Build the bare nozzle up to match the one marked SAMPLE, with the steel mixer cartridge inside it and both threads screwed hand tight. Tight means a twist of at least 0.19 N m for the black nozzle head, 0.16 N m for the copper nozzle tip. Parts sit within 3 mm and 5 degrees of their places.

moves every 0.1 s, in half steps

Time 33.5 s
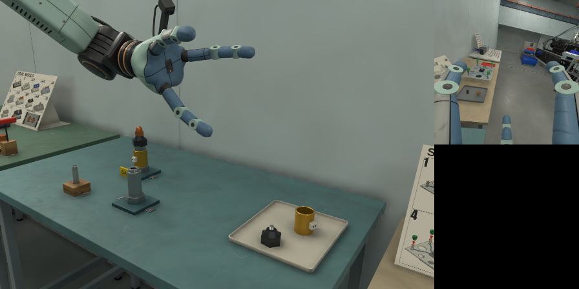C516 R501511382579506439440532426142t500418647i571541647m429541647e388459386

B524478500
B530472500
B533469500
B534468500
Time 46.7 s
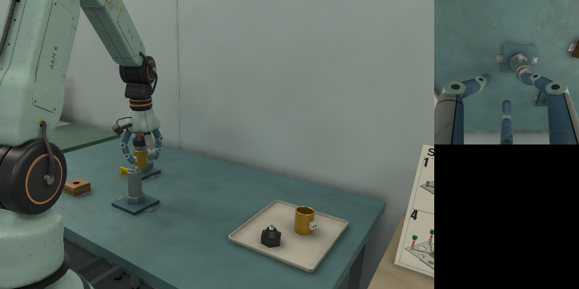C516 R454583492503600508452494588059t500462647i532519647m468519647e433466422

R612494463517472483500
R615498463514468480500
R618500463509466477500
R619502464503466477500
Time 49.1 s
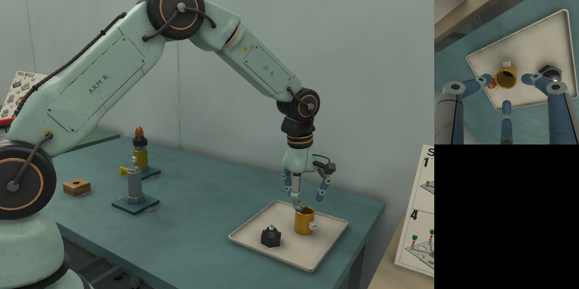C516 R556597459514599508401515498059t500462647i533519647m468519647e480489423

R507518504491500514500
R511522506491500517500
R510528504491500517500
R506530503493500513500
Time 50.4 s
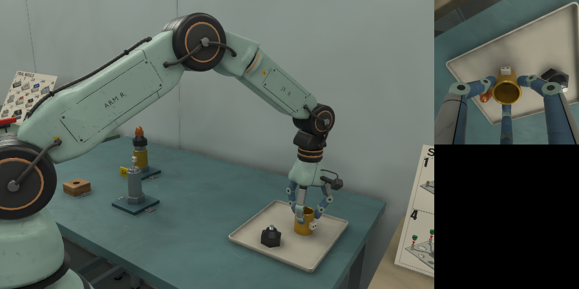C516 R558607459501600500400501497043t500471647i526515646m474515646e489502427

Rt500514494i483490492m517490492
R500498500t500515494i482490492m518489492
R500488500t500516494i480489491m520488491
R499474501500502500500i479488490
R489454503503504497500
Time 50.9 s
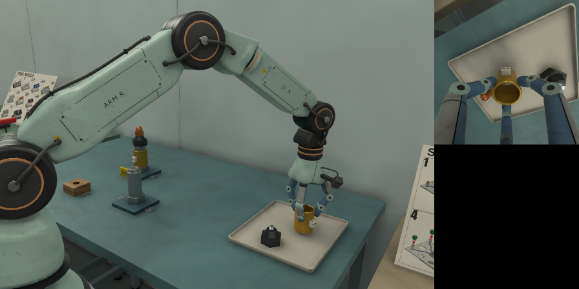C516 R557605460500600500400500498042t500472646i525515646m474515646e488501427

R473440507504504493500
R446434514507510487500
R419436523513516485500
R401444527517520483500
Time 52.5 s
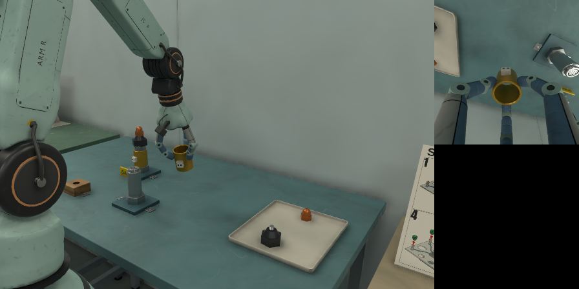C516 R474575486513597522432493573042t500472646i525515646m474515646e433462411

R388494537493534521500
R395496536487532521500
R405500532483528517500
R422506526480524514500
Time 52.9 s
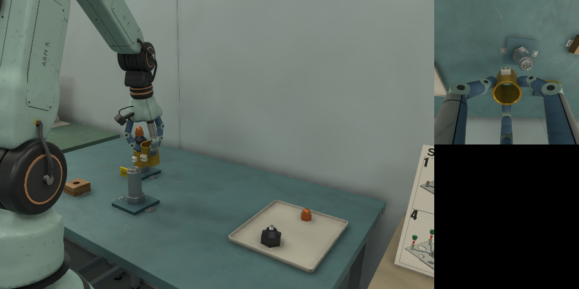C516 R451575493505599512452492587042t500472646i525515646m474515646e431463416

R439510524480518511500
R462512515484512507500
R479512510490508504500
R490508504
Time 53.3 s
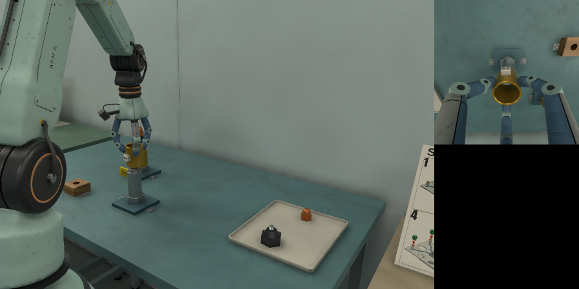C516 R442577496500600500462500593042t500472646i525515646m474515646e431467424

hold
hold
hold
R500502497
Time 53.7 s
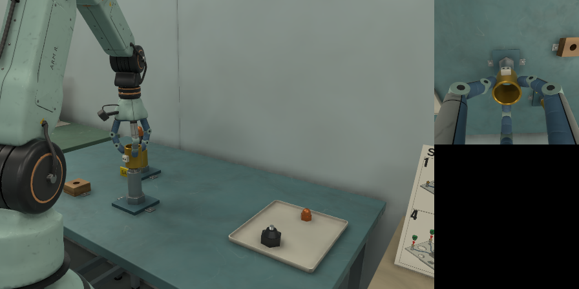C516 R441578496500600500463500593042t500472646i525515646m474515646e431467425

R500506497500502500500
R500512497
R499518499
R500522500
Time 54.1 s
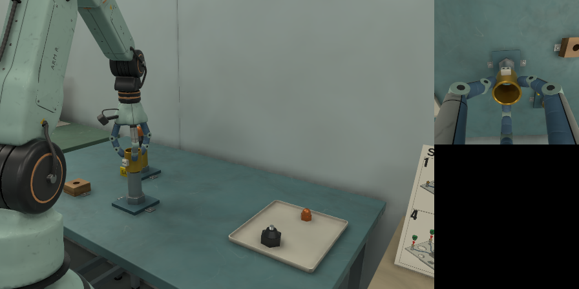C516 R441581496500600500463500593042t500472646i525515646m474515646e431467426

R500524500
R500530500
R500538500
R500544500
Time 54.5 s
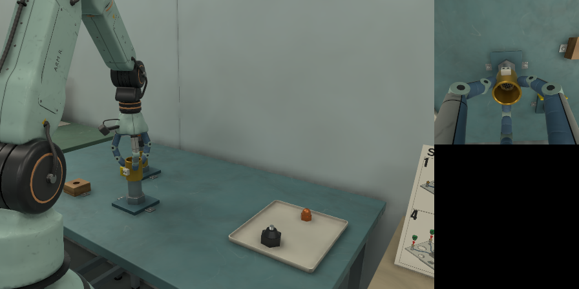C516 R441589496500600500463500593042t500472646i525515646m474515646e432469430

R500546500
R500542500
R500536500
R501528499
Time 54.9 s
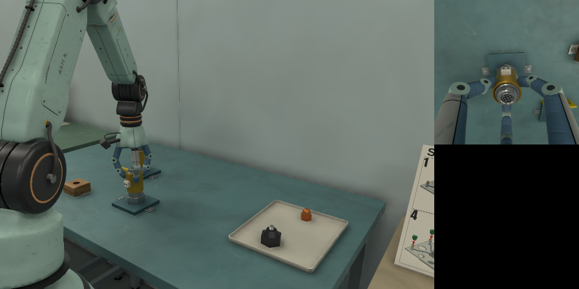C516 R441598496500600500463500593042t500472646i525515646m474515646e433473435

R501520499t500512495i484491493m516490493
R500512500t500504499i494497498m505497498
R500506500t500499500i501500500m499500500
Rt500497500i503501500m497501500
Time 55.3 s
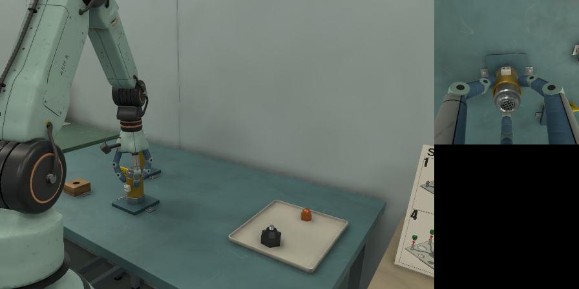C516 R441600496500600500463500593046t500470646i527516646m473516646e433474437

Rt500495500i504502500m496502500
Rt500489500i508505500m492505500
Rt500492500m494504500
Ri504503500
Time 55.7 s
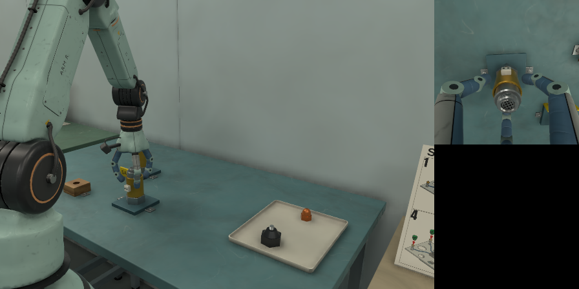C516 R441600496500600500463500593063t500461646i534520646m466520646e433474437

R500498500t500501500i499500500m500500501
R500488500t500506499i493496499m507496499
R500474500t500504500i497498500m504498500
R503456497t500506499i493495498m508496498
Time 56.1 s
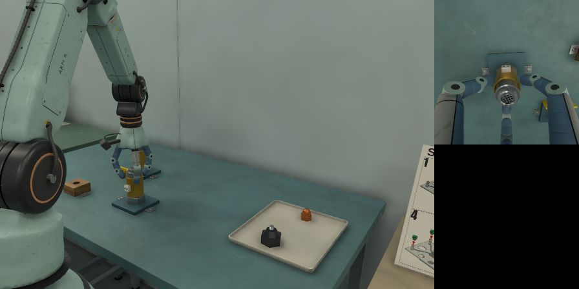C516 R441596496500600500463500593054t500465646i530518646m470517646e433473435

R514444492t500499500i500500501m500500501
R545454475504496499500t500499501
R580470458509492497500t500498501i503502501
R598484448513486493500
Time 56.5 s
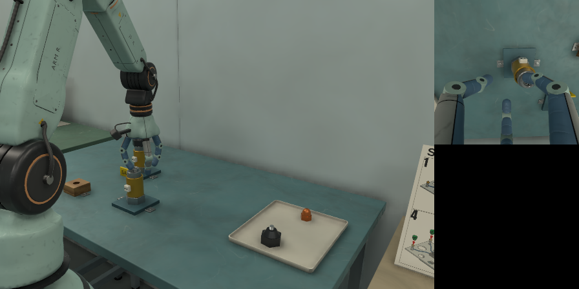C516 R453587489501600505459496591056t500464647i533519647m470517647e434468425

R604492446516480487500i496498499
R604498443517474483500
R604502443514470480500
R602504444509470477500
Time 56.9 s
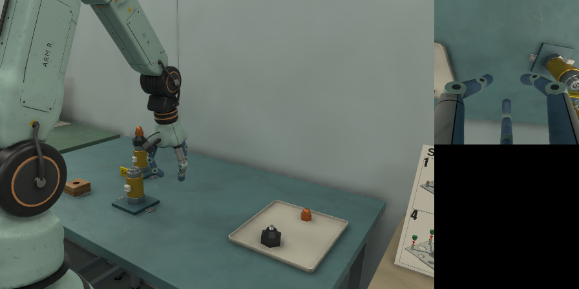C516 R475587477510598518441491580055t500464647i531518647m470517647e436464415

R605504444503470477500
R604508446497468480500
R605510444492468483500
R607512446489470486500
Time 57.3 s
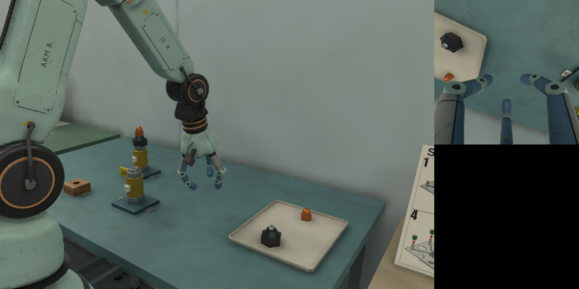C516 R497588465517597519424501565055t500464647i531518647m470517647e441464413

R607514446487470487500
R607518446485468490500
R604522446485468493500
R594524453484470496500
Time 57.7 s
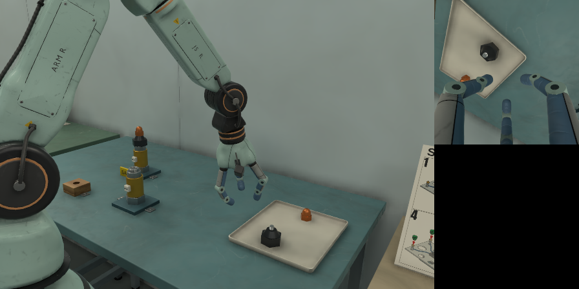C516 R519592453518597513411511544055t500464647i531518647m470517647e453469415

R584526457484472498500
R567528465487476501500
R551530475490480504500
R530526485493486504500
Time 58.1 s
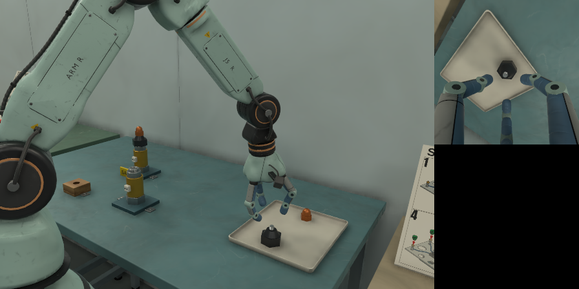C516 R532598446514599508404511527055t500464647i531518647m470517647e465475417

R513520493494492503500
R504512499
hold
hold
hold
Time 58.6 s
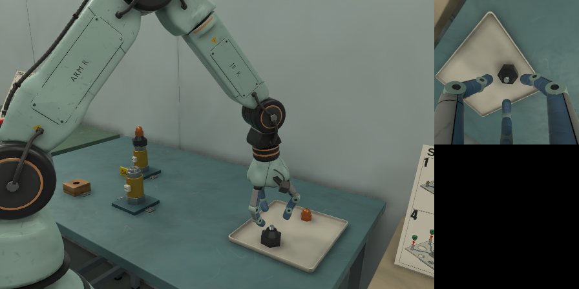C516 R533600445513599506404511525055t500464647i531518647m470517647e468477417

R501506501497500503500
R503514503496500507500
R504524504494500511500
R507532504493500515500
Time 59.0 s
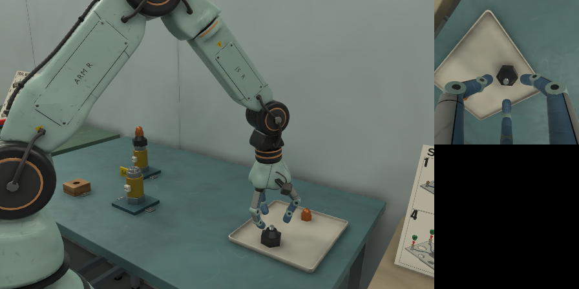C516 R534603446508600504403507525055t500464647i531518647m470517647e471480419

R507538504493498513500
R504540504494498508500
R501538501497500506500
R500534500t500505500i495498500m505497500
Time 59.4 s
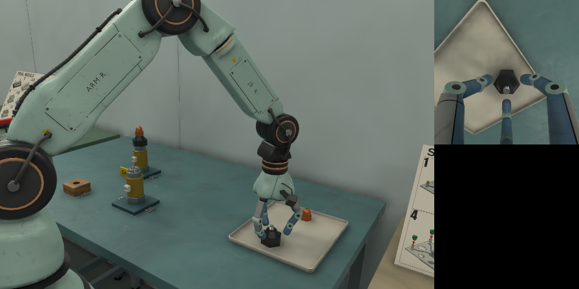C516 R534611447500600500403500524055t500464647i531518647m470517647e478487422

R499528499
R500518500t500505500i495498500m505497500
R500508500t500505500i496497500m504498500
R500502500t500505498i494496498m507496497
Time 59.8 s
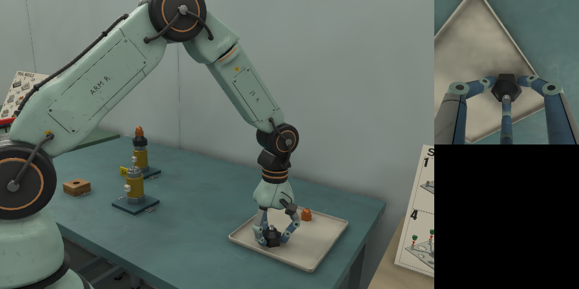C516 R534616446500600500403500524044t500470647i526515647m474515647e480490423

Rt500512495i485491493m517490492
Rt500519491i476486487m525485486
Rt500519492
Rt500520492i476486487m525485486
Rm526485486
Ri475486487
hold
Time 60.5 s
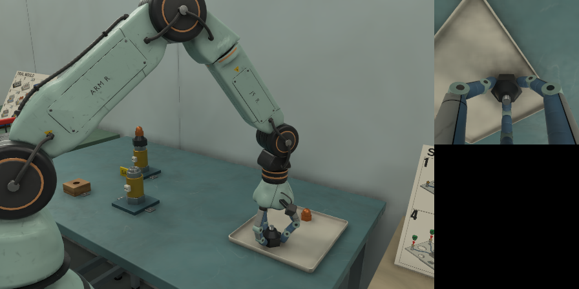C516 R534616446500600500403500524040t500472646i524514646m476514646e480490423

R500496500
hold
hold
hold
R500488500
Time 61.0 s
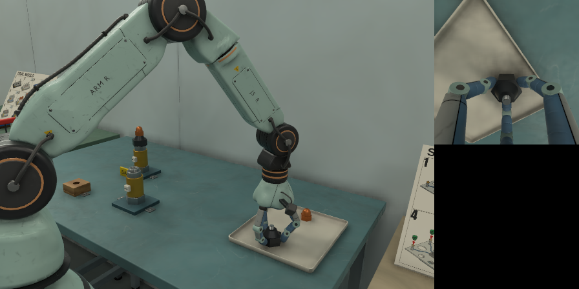C516 R534616446500600500403500524040t500472646i524514646m476514646e480490423

R497474500
R490454504501498496500
R479440510504496493500
R453432521507494490500
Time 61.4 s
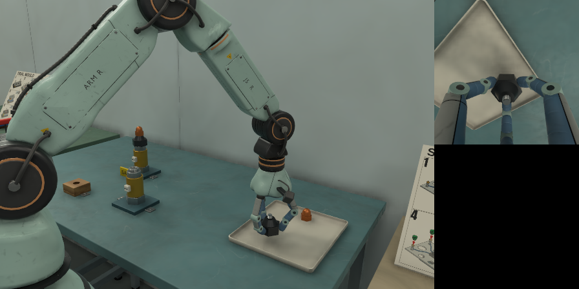C516 R532607448503600501403503523040t500472646i524514646m476514646e474483421

R429434533509490486500
R411440543511486483500
R402450546514482483500
R401460547513480487500
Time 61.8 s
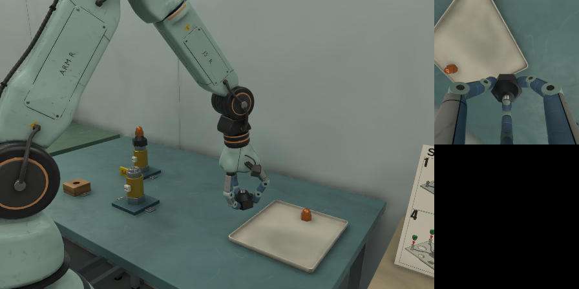C516 R515594457515598511402513513040t500472646i524514646m477514646e455470418

R398464550510478490500
R399468552509478494500
R396472554506476497500
R395476553503476503500
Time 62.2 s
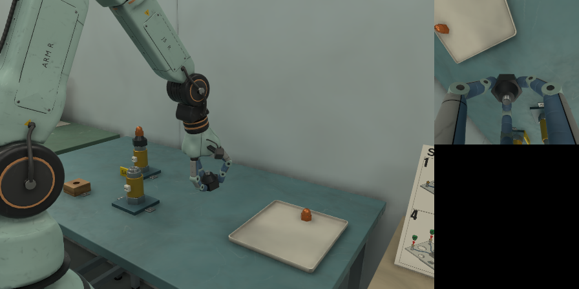C516 R493588468519596519402519498040t500472646i524514646m477514646e440464413

R395480553501478504500
R396482554501478504500
R396484554500476506500m525484486
R396488554494476508500
